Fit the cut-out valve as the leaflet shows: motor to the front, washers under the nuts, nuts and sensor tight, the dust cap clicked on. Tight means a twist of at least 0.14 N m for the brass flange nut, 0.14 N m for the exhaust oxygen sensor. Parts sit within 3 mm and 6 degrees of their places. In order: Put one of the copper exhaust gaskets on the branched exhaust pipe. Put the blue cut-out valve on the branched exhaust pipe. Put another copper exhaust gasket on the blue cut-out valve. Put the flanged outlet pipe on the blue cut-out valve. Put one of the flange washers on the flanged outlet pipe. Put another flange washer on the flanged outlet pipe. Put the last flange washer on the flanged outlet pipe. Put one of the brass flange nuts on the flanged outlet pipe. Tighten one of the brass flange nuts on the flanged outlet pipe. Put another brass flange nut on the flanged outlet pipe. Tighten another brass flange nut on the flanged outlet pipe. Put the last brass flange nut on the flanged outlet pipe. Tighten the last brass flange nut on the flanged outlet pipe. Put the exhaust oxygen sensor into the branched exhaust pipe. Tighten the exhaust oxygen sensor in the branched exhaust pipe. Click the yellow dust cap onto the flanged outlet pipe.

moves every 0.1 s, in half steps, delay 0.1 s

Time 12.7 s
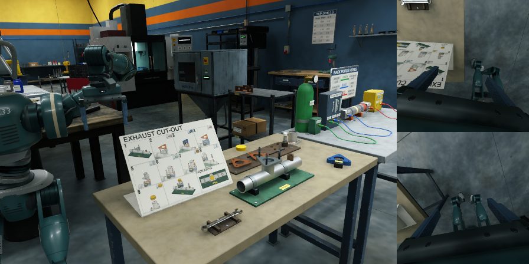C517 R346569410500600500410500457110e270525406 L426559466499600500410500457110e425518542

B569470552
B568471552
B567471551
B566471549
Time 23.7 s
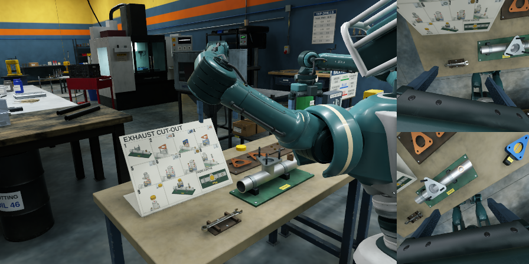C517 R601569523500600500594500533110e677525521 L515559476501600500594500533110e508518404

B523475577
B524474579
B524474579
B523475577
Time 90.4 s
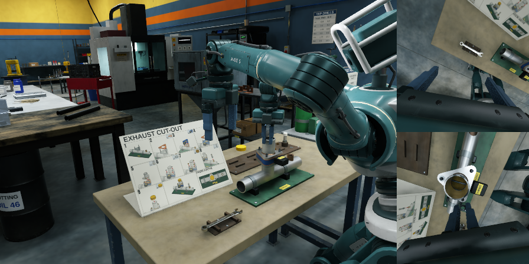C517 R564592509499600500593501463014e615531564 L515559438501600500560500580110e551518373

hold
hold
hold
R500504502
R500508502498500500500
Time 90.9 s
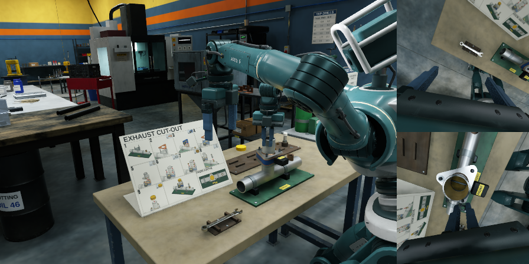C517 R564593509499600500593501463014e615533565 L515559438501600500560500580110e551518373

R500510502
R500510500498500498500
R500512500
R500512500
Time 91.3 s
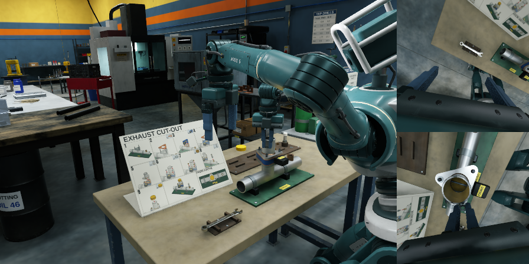C517 R564595509500600499593500463014e615534566 L515559438501600500560500580110e551518373

R500510500
R500510500
R500512500
R500512500
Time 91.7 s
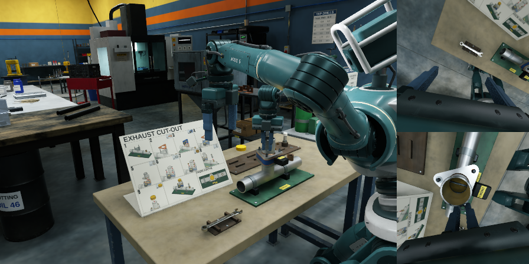C517 R564598509500600499593500463014e614535566 L515559438501600500560500580110e551518373

R500510500
R500510500
R500510500
R500512500
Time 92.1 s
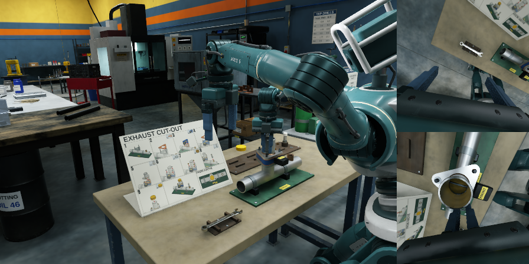C517 R564600509500600499593500463014e614536566 L515559438501600500560500580110e551518373

R500510500
R500510500
R500510500
R500512500
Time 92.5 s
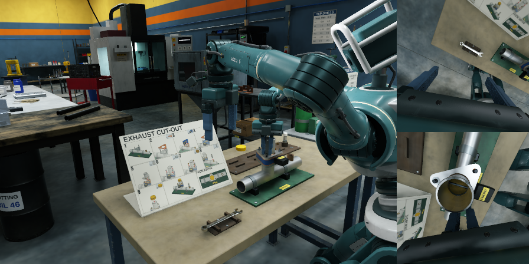C517 R564602509500600499593500463014e614537566 L515559438501600500560500580110e551518373

R500512500
R500510500
R500506500
hold
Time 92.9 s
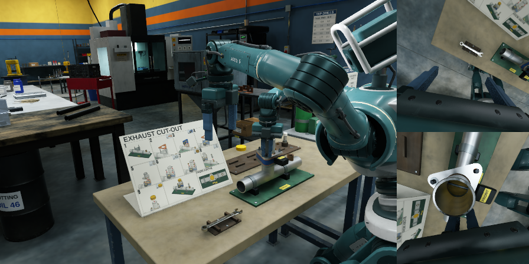C517 R564605509500600499593500463014e613539566 L515559438501600500560500580110e551518373

hold
R500500498500500500506
hold
R500500500
hold
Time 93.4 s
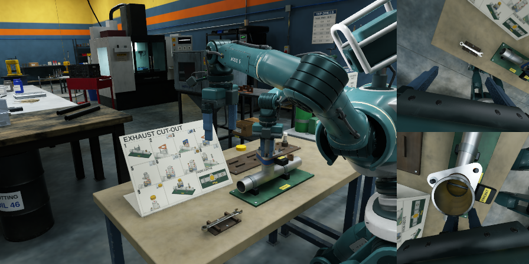C517 R564605509500600499593500463020e613539566 L515559438501600500560500580110e551518373

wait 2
R500484500
R500466500e506476496
R500438500
R502420504
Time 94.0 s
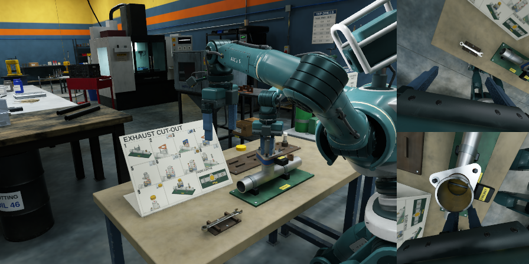C517 R564601509500600499593500463020e614537566 L515559438501600500560500580110e551518373

R509424520
R519440537500496500505
R534460563500492500500
R547474585502490500500
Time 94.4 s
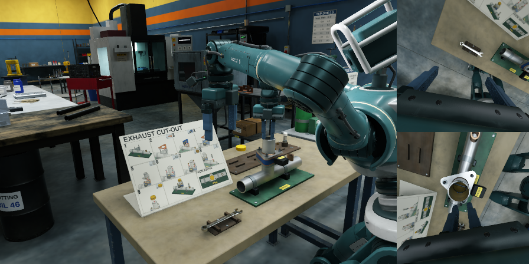C517 R566586513499600499593500464022e619530568 L515559438501600500560500580110e551518373

R551486594502492500500
R551492596500490500500
R551498596500490498500e587516543
R553500596502490498500e587516535
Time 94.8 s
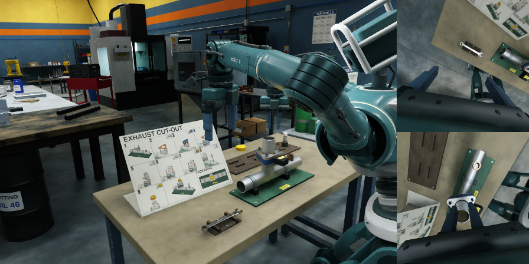C517 R575582530499600499595501470025e636532579 L515559438501600500560499580110e551518373

R553502594502490498500e585520529
R553504594500490498500e585526525
R551508594500492500500e583528519
R551510596502492500500e578528514
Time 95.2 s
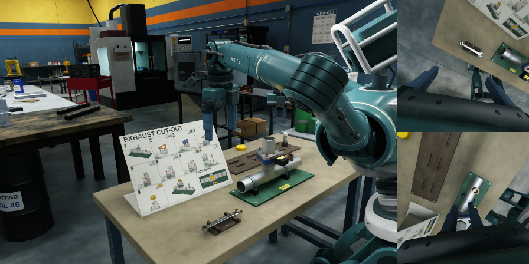C517 R586582550499600499597500477025e655537586 L515559438501600500560499580110e551518373

R551512594502490500500e574528508
R551512594502490500500e570528504
R551516594502490500500e564526500
R551518594502490498500
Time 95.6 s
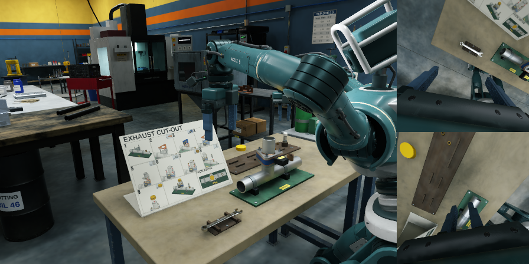C517 R597584571499600500599501484025e672543588 L515560438501600500560499580110e551518373

R551524592500490498500
R551526592500490500500
R551530592502490500500
R549534591502490500500
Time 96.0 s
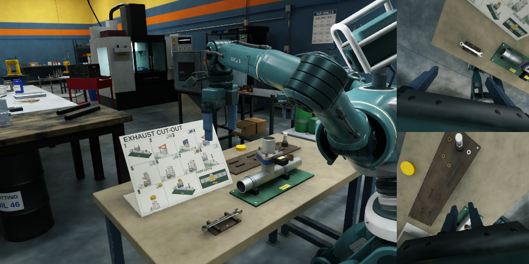C517 R609589594499600500600501493025e684549587 L515559438501600500560499580110e551518373

R547540587502490500500
R545546585502492500500
R542558579502492500500
R540568571500490500500
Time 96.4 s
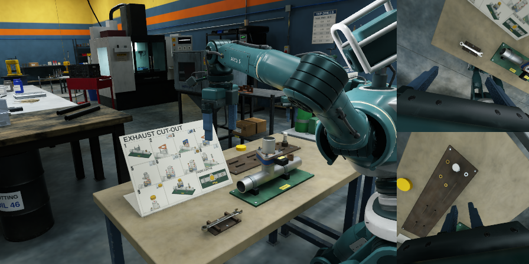C517 R620598613499600500600501500025e690553586 L515559438501600500560499580110e551518373

R532582555500490500500
R521594539502490500500
R509596520e494512500
R502586506e492508500
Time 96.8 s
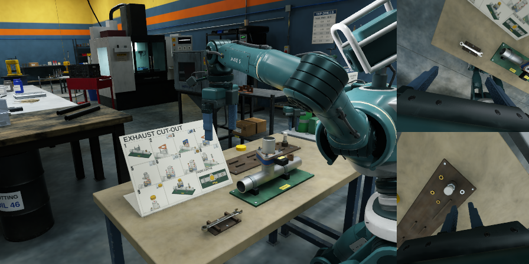C517 R626615625499600500600501507025e691557585 L515559438501600500560500580110e551518373

R498562500
R498540500
R500518500
hold
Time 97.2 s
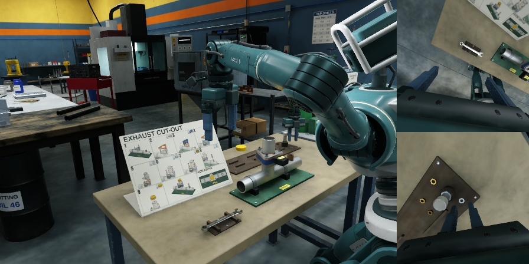C517 R626629626499600501600501508025e689559586 L515559438501600500560500580110e551518373

R500500498
hold
R498502500
R496514502
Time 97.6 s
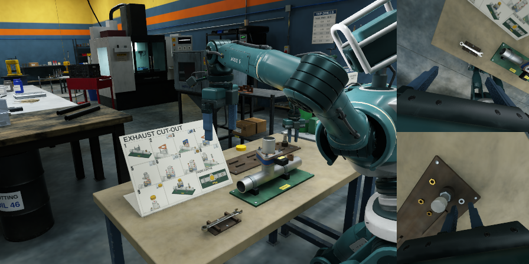C517 R626630626499600501600501507025e689559586 L515559438501600500560500580110e551518373

R494528502498498500500
R496534502
R498532500
R498524500
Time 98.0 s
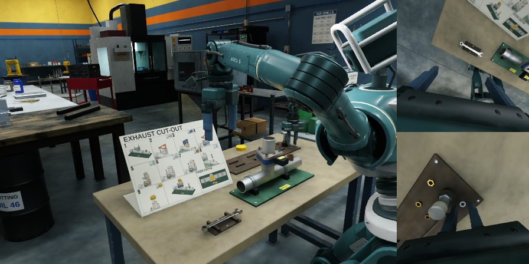C517 R626634626499600500600501508025e687560587 L515559438501600500560500580110e551518373

R500518500
R500510500
R500504500
hold
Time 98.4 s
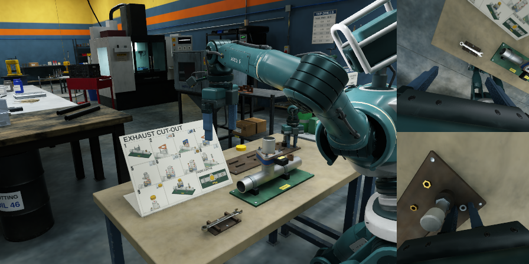C517 R625639626499600500600501508025e686561587 L515559438501600500560500580110e551518373

hold
R500504500500500500490
hold
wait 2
R500504500498500500496
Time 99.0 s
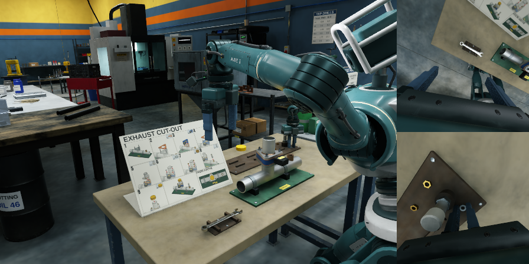C517 R625639626499600500600501508016e686561587 L515559438501600500560500580110e551518373

hold
hold
hold
R500500500
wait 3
R500500500500500500510
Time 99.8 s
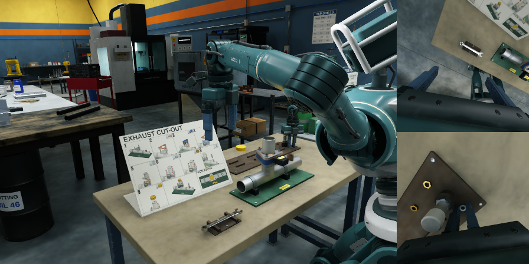C517 R625639627499600500600501508015e686561587 L515559438501600500560500580110e551518373

R500500500500500500504
hold
hold
R500502500500494500500
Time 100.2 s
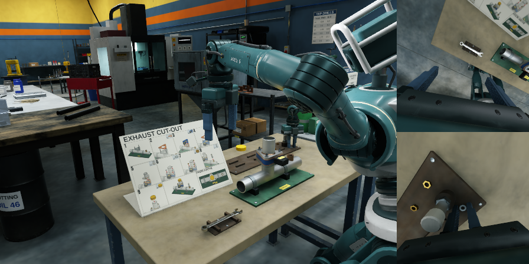C517 R625639627499600500600501508019e686561587 L515559438501600500560500580110e551518373

R500504500500482500500
R500504500500470500500
R500504500500464502500
R500504500500464502500
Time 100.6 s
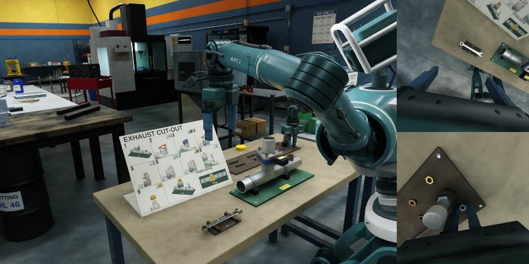C517 R625639626499600500597501523019e686561587 L515559438501600500560500580110e551518373

R500504500500466500500
R498504502500470500500
R498504502500484500496
hold
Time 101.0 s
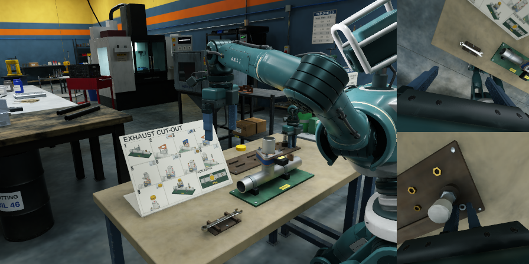C517 R626639626499600499590501544019e686561587 L515559438501600500561500580110e551518373

hold
R500504500500498502497
hold
R500504500500500500500
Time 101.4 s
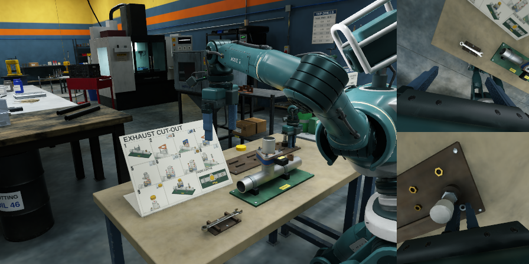C517 R625639626498600500589502545014e686562587 L515559438501600500560500580110e551518373

hold
hold
R500494500
R502480500
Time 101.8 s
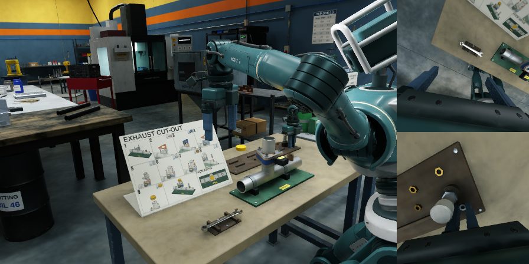C517 R625639626499600500589501545014e686562587 L515559438501600500560500580110e551518373

R500458502
R500438500
R500418500
R500404496500498500500
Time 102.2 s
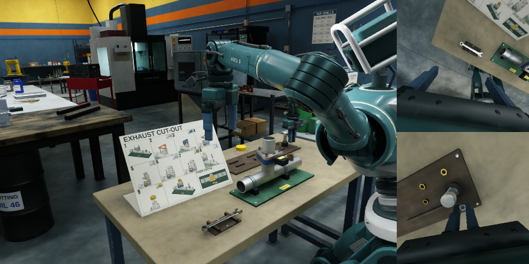C517 R625628626499600500589501545014e688560586 L515559438501600500560500580110e551518373

R491404478500492500500
R481414457500484500500
R470430435500480498500e502482498
R466444421498480498500e496480500
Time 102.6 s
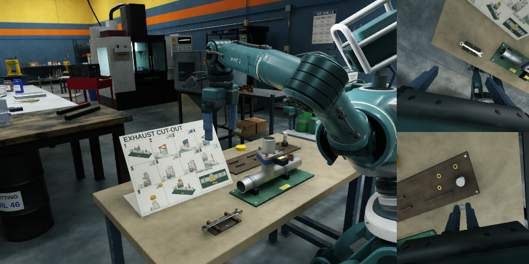C517 R623609620498600500585501552014e691556585 L515559438501600500560500580110e551518373

R461456413498480500500
R459462409498478500500
R459466407500478500500
R459470407500480500500
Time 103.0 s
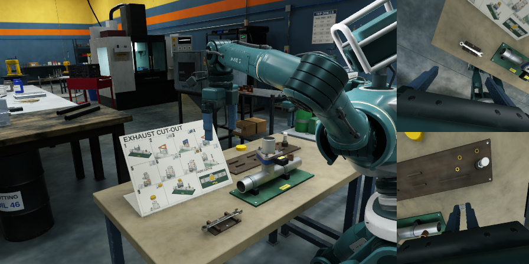C517 R615599601499600500576501565014e690553586 L515559438501600500560500580110e551517373

R459474405498480500500
R457476405498480500500
R457480405500480500500e450476508
R457482403500480500500e444472506
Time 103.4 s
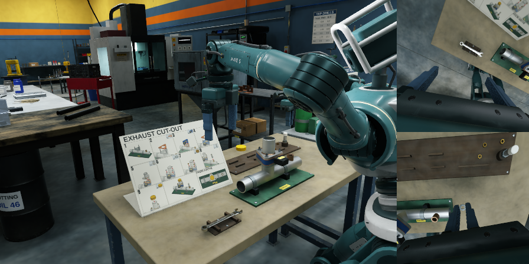C517 R606594581499600500565501576014e682550587 L515559438501600500560500580110e551517373

R459482403498478500500e438474504
R459484403498478500500e432476502
R457488403498480500500e424476498
R457490403498480500500e418476493
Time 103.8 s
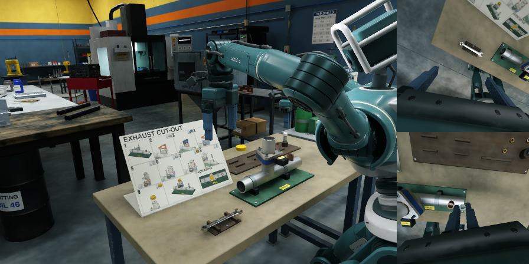C517 R598590562499600500554500584014e669544588 L515559438501600500561500580110e551517373

R457492403500480500500e416478489
R457494403500480502500e411476481
R457498403498478502500e409482475
R459502405498478500500e411486471
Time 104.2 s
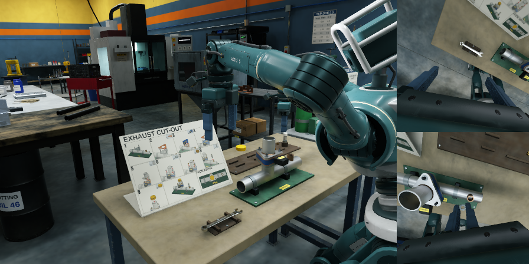C517 R589589541499600500541500591014e650539586 L515559438501600500560500580110e551518373

R463512417500482500500e419490468
R470518433500486500500e435496472
R483524461498490500500
R494524484
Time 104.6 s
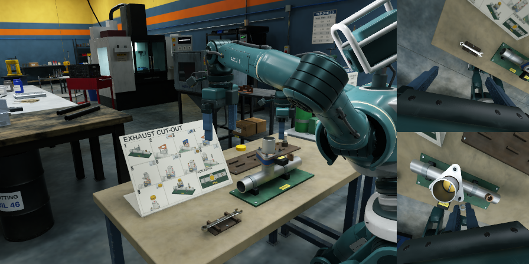C517 R581591522500600500527500596014e633537579 L515559438501600500560500580110e551517373

R498516496
hold
hold
hold
hold
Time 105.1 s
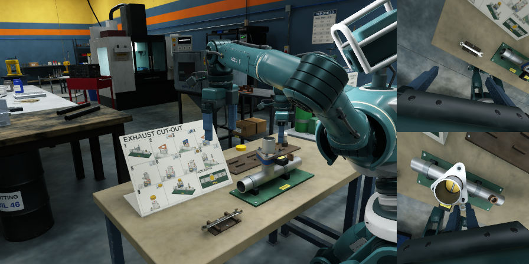C517 R580594521500600499526501597014e630538578 L515559438501600500560500580110e551518373

R500504502
R498508504502500500500
R498512502
R498512500
R500510500
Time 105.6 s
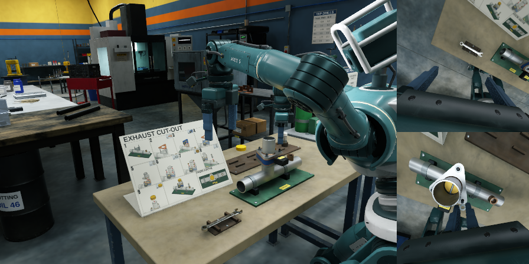C517 R580595522500600500526500597014e630539578 L515559438501600500560500580110e551518373

R500510500
R500510500
R500512500
R500512500
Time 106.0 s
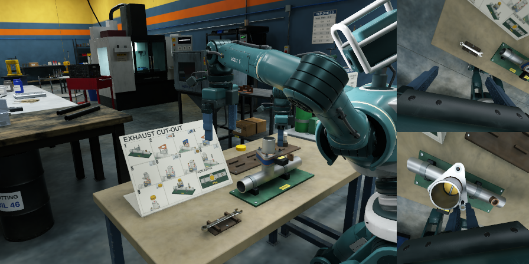C517 R580598522500600500526500596014e630540579 L515559438501600500560500580110e551518373

R500510500
R500510500
R500512500
R500512500
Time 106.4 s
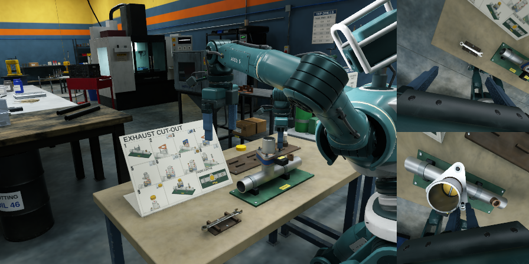C517 R580600522499600500526500596014e629541579 L515559438501600500560500580110e551518373

R500510500
R500510500
R500510500
R500512500
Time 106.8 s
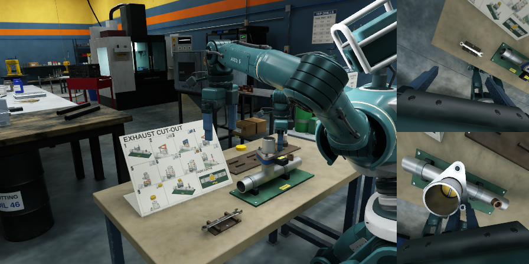C517 R580603522499600500526500596014e629543579 L515559438501600500560500580110e551518373

R502510500
R502506500
hold
R500502502
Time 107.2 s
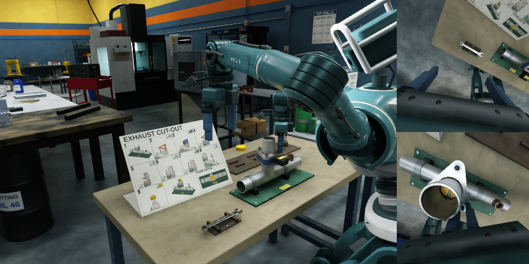C517 R580605522499600500526500596014e629544579 L515559438501600500560500580110e551518373

hold
R500500502500500500506
hold
hold
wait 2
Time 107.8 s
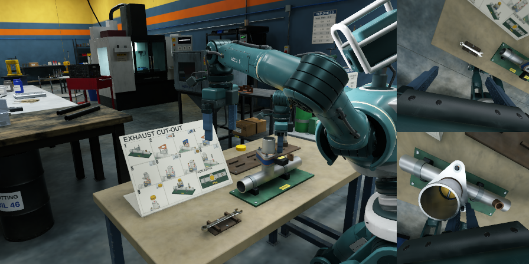C517 R580605522499600500526500597017e629544579 L515559438501600500560500580110e551518373

hold
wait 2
R500484498
R502468504500502500500
R507462530500514500500
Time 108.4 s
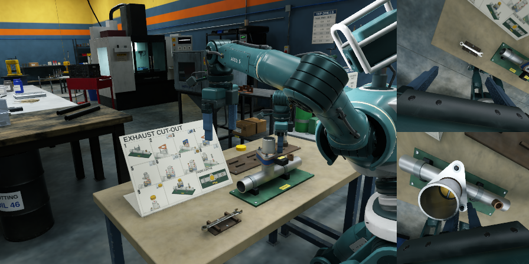C517 R580604522499600500526500597020e629543579 L515559438501600500560500580110e551518373

R512468560500528500500e553482520
R517482586500540498500
R521494599500544500500
R523504605500546500500
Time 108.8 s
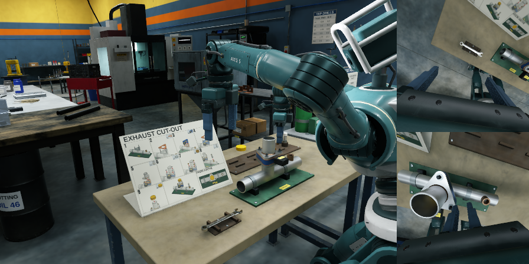C517 R582597533500600500543500590020e639540583 L515559438501600500560500580110e551517373

R523510605500546500500
R521514605500546498500
R521516605502546498500e562512510
R523518605502546500500e558510506
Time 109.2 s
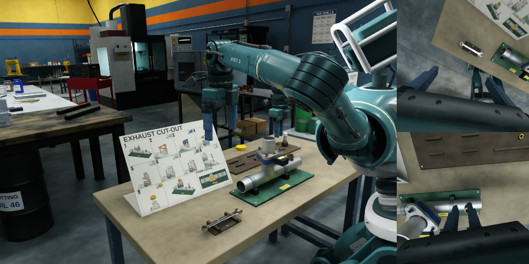C517 R587599556500600499571501570020e656545588 L515559438501600500560499580110e551518373

R523520603502546500500
R521526601500546500500
R521530601500546500500
R521530601502546500500
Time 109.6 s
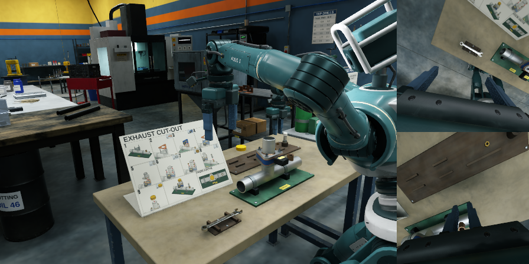C517 R592603578500600500591500542020e667548589 L515559438501600500560500580110e551518373

R521534601502546500500
R521538599502546500500
R521544597502546500500
R521552591500546500500e500512500
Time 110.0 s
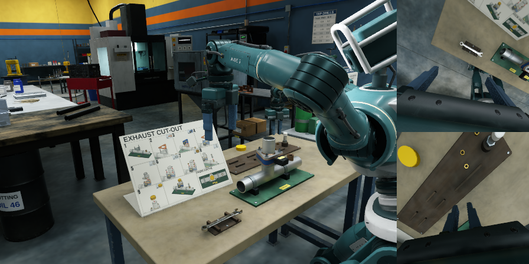C517 R596610600500600500600500508020e671552589 L515559438501600500560500580110e551518373

R519560585500544500500
R514566570502542502500
R510570550502538500500
R505558528502526500500
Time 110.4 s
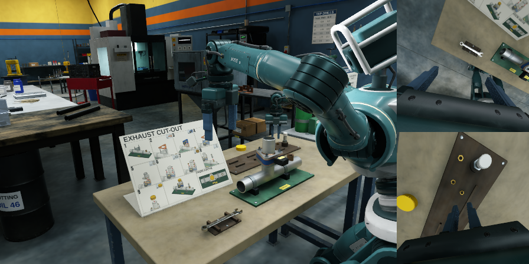C517 R600623618499600499597501475020e669556590 L515559438501600500560500580110e551518373

R500540510502512500500
R500518502
R500504500500502502500
hold
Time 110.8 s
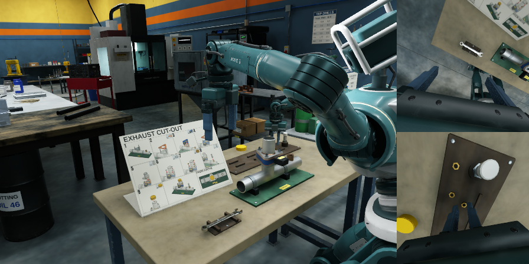C517 R601632622500600500593500463020e667559590 L515559438501600500560500580110e551518373

R500500498500500500500
R500502498
R500512498500498500500
R502522498500496500500
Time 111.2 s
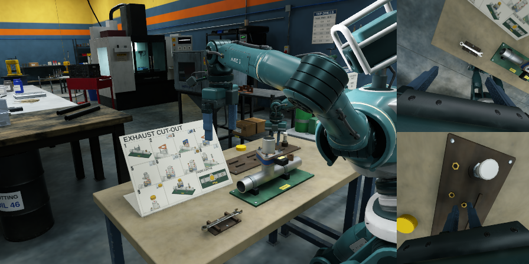C517 R601632622499600500593501463020e667559590 L515559438501600500560500580110e551518373

R502524500
R502520500500498500500
R502518500
R500516500
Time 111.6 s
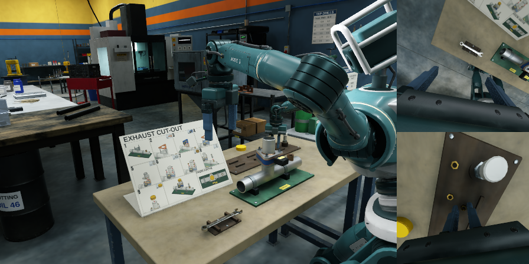C517 R601637622499600500593501465020e667561590 L515559438501600500560500580110e551518373

R498510500
hold
R500502500500500500503
R500502498500500500503
